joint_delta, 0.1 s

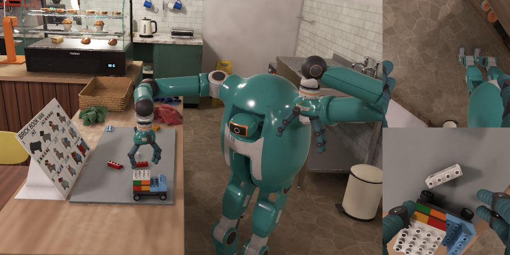R joints 76 59 -59 97 86 -94 -116, 486 -218 109, 0 0 -100, -98 19 0, 76, tips 0 -47 146, 12 46 147, -12 46 146. L joints 104 101 -58 124 -54 107 -36, 286 319 340, 0 0 -100, 0 -100 0, 126, tips 0 75 145, 12 -74 147, -12 -74 147. Torso joints 481. Base. Camera 1292 769 807, -68 -62 -39, -69 72 5

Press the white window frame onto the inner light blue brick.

R489515500498500509382501t500500500i500500500 L499500500500500500500500 B500500500
